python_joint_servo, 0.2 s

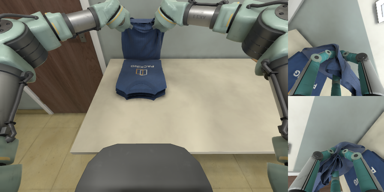R joints 114 16 -106 72 -151 65 60, 793 -93 1099, 95 -3 -32, -32 1 -95, 6, tips 0 -7 148, 3 10 144, -14 5 147. L joints 109 19 -96 71 -154 65 52, 800 101 1099, 95 -3 -32, 32 -1 95, 7, tips 0 17 145, 8 -1 144, -8 -4 145. Torso joints 206. Base. Head 0 45. Camera 108 0 1244, 70 0 -71, 0 -100 0
right.servo_j([1.991, 0.282, -1.851, 1.255, -2.641, 1.141, 1.049])
right.gripper.move(0.006)
right.move_thumb(0.000, -0.007, 0.148)
right.move_index(0.003, 0.010, 0.144)
right.move_middle(-0.014, 0.005, 0.147)
left.servo_j([1.894, 0.334, -1.674, 1.245, -2.688, 1.126, 0.899])
left.gripper.move(0.007)
left.move_thumb(0.000, 0.017, 0.145)
left.move_index(0.008, -0.001, 0.144)
left.move_middle(-0.008, -0.004, 0.145)
torso.move(0.206)
base.move(0.000, 0.000, 0.000)
head.move(-0.002, 0.786)

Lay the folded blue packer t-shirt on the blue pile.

right.servo_j([2.014, 0.302, -1.857, 1.329, -2.612, 1.196, 1.040])
right.gripper.move(0.011)
right.move_thumb(0.000, 0.015, 0.135)
right.move_index(-0.012, -0.006, 0.132)
right.move_middle(0.011, -0.006, 0.131)
left.servo_j([1.913, 0.363, -1.685, 1.325, -2.665, 1.187, 0.894])
left.gripper.move(0.000)
left.move_thumb(0.000, 0.003, 0.138)
left.move_index(-0.011, 0.006, 0.132)
left.move_middle(0.010, 0.006, 0.132)
base.move(0.000, 0.000, 0.001)
